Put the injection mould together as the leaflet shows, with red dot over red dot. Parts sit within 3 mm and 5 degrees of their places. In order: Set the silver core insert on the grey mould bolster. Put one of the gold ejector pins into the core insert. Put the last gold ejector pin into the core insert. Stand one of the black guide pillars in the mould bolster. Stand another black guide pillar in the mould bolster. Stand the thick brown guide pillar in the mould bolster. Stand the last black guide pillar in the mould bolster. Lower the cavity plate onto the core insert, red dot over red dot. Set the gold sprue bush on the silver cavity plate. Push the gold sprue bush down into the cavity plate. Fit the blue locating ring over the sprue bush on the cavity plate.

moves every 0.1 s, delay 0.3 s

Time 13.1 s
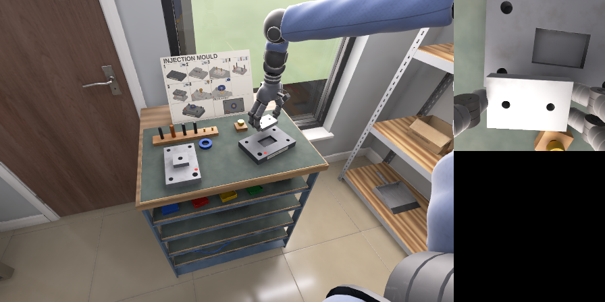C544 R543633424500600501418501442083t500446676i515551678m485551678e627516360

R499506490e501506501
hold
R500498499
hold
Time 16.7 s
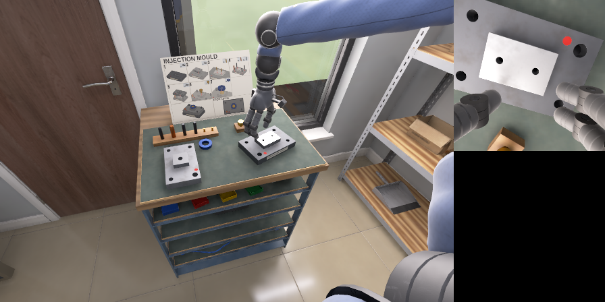C544 R531632416500600500437500423053t500460677i515536678m485536678e618512363

R473492508500480500500t500511500i500495500m500495500
R473491509500480500500t500505500i500495500m500495500
R473491508501480500500i500499500m500499500e473491507
R472491508501480500500t500506498i500494498m500493498e472491507
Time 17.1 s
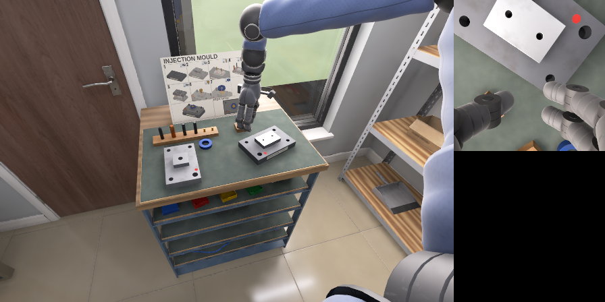C544 R521629420500600500459500409027t500473677i515523678m485524678e610509367

R473491508500480500500t500502500i500498500m500497500e473493507
R473492509500480500500t500507497i500495498m500494498e473495507
R473494509500480500500t500498501i500502501m500501501e472495506
R473494508500480500500t500498501i500501501e471495506
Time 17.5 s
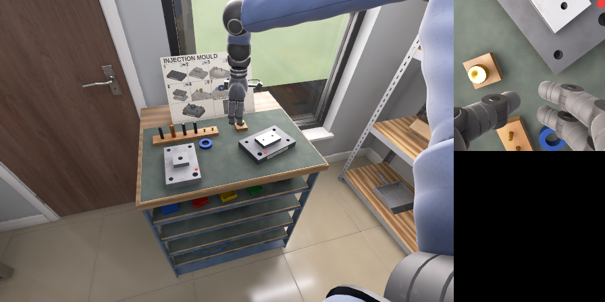C544 R510626424500600500487500401017t500480676i515519678m485519678e598505370

R473494508500480500500t500497502e472495505
R473495509501480500500
R473499508501481500500
R474501508501482501500
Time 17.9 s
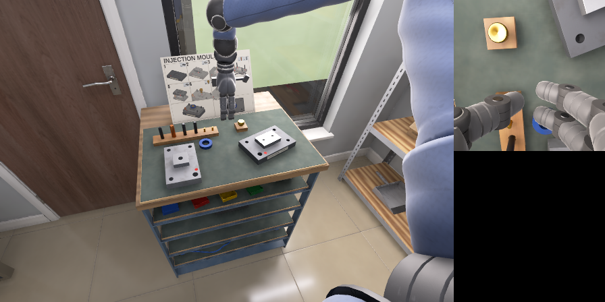C544 R498623428500600499520499402013t500481676i515517678m485517678e583501372

R479506506500484501500
R484509504500487500500
R490511502
R496510500501498500500
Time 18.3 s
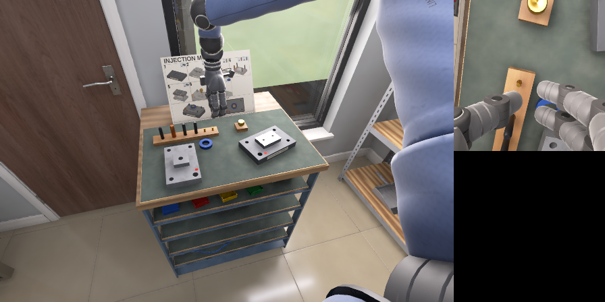C544 R488624432500600500543499410014t500481677i515518678m485517678e575500374

R500506499
R500501498
hold
hold
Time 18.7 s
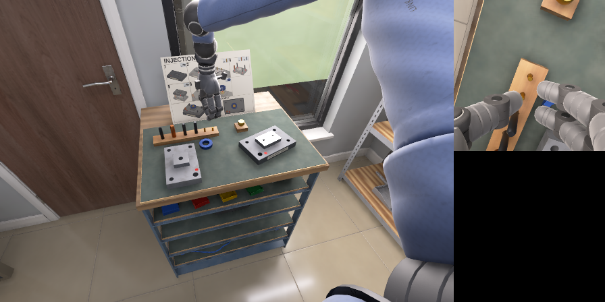C544 R484629434500600499554499416014t500481677i515518678m485517678e569503376

R499503498
R500509498500499500500
R500519498e502524509
R500525499e504531511
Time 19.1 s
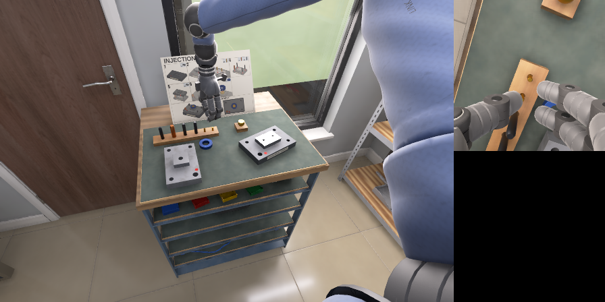C544 R484629434500600500554500416014t500481677i515518678m485517678e569503376

R500528499e501527509
R499523499
R498515498
R499509498
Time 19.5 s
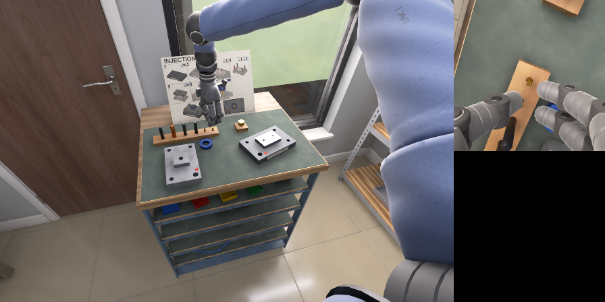C544 R484638433500600499555499416014t500481677i515518678m485517678e570512379

hold
hold
hold
hold
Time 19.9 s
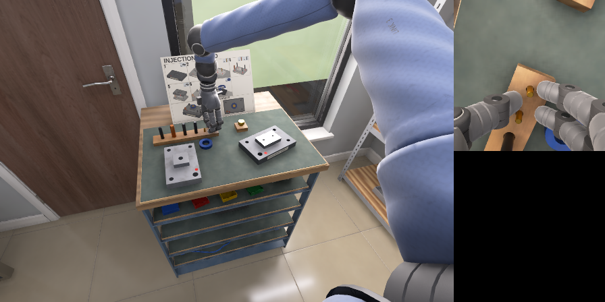C544 R484645433500600500555499416014t500481677i515518678m485517678e570515380

Rt500505500i500495500m500495500
hold
Rt500506500i500495500m500495500
Rt500505500i500495500m500495500
Rt500505500i500495500m500495500
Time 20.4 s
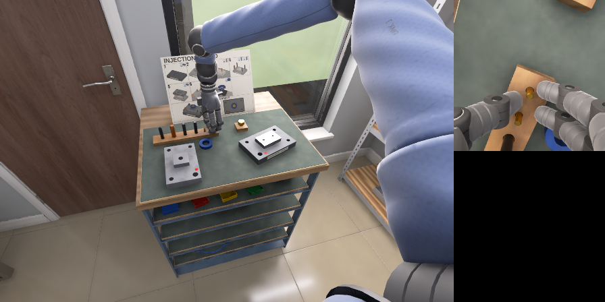C544 R484644433500600500555500416010t500483677i515515678m485515678e570515380

Rt500502500i500498500m500495500
Rt500502499i500498499m500499499
Rm500501499
hold
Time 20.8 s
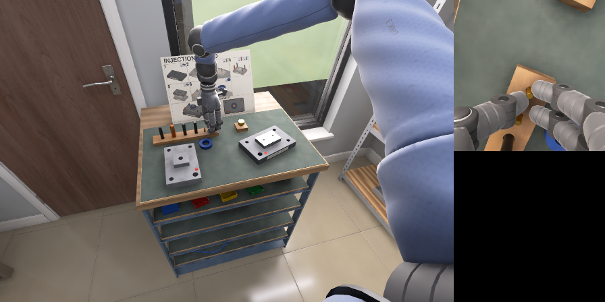C544 R484644433500600500555500416000t500488677i515511679m485509678e570515380

Rt500501499
hold
hold
R499492499t500502499i500497499m500499500
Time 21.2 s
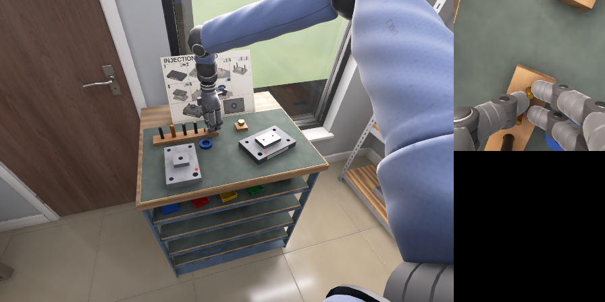C544 R484644433500600500555500416000t500489677i515512679m485509677e570515380

R500485498
R507476495t500503499i500497498
R517471490
R531472483
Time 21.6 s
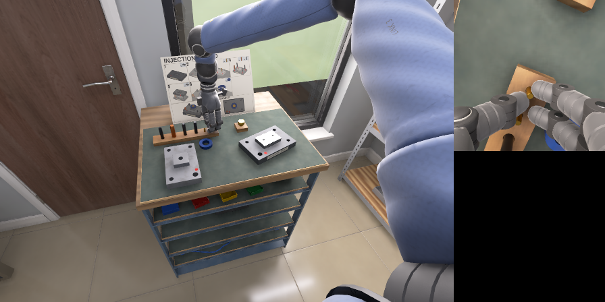C544 R484643433500600500555500416000t500488676i515511679m485509677e570514379

R543478478e545486486
R550485476
R550489475
R550493474
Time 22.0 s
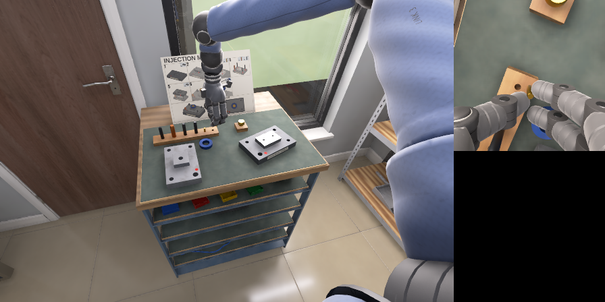C544 R493633429500600500555500416000t500489676i515512678m485509677e585507374

R549494474
R549496475e548503480
R548498476e545503479
R540502478e539506482
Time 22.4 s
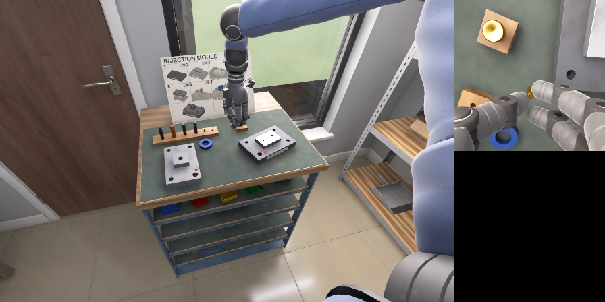C544 R514629419500600500555501416000t500489676i515512678m485509677e607506367

R531505483e531509486
R519508489e517509493
R507508495e506507499
R500505498e500504502
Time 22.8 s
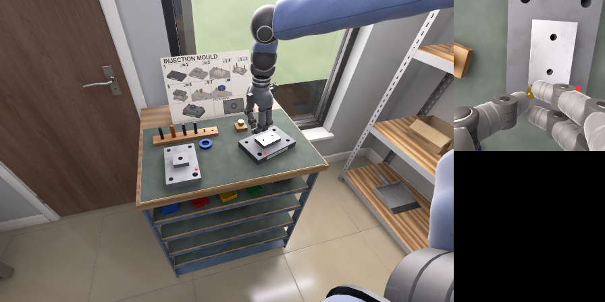C544 R531629410499600500555501416000t500489676i515512678m485509677e621507360

hold
hold
hold
R500502499
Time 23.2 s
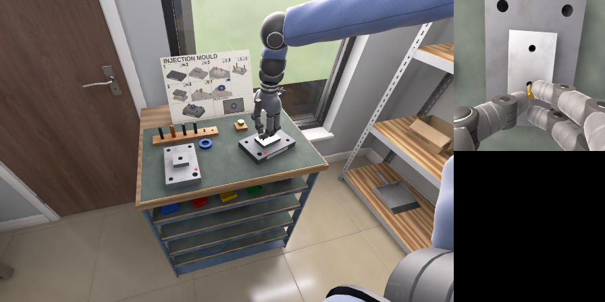C544 R536632408500600500555500416000t500489676i515512678m485509677e625509358

R500505499
R500507499500501500500
R499506499
R499506499
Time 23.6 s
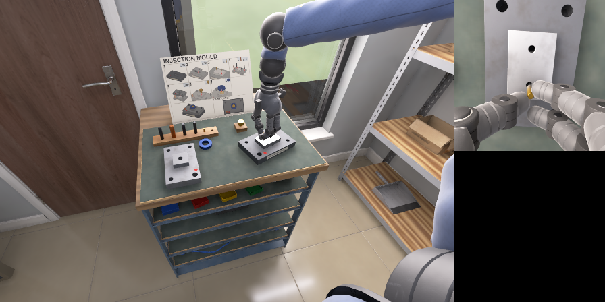C544 R536633408500600500555500416000t500489676i515512678m485509677e625509359

R499505499
R499503499
hold
hold
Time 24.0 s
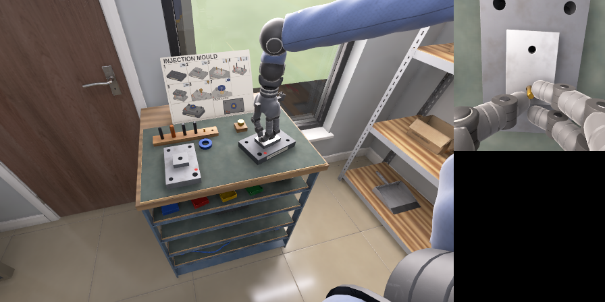C544 R536637408500600499554499416000t500489676i515512678m485509677e625511359

hold
Rt500501500i500498500
R499497499t500501500i500499500
Rt500498500i500502500m500502500
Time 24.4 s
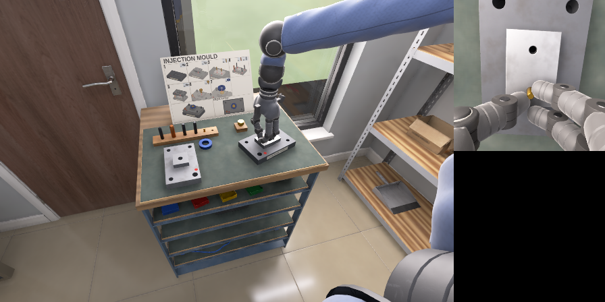C544 R536637408500600499554500416000t500489676i515512678m485509677e624511359

R499497499t500497500i500503500m500503500
R500493499t500496500i500504500m500505500
R498486499t500494500i500505500m500506500
R490479502i500503500m500506501
